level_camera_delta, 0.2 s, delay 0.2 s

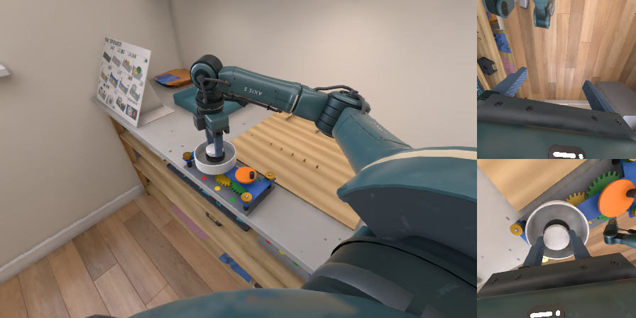R -69 358 453, 0 100 0, 49 0 -87, 47. L -370 305 -31, 0 100 0, -81 0 -59, 110. Base. Head -36 42. Camera 456, 0 67 75, 100 0 0

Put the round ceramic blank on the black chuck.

R501506500500500500489 B500500500
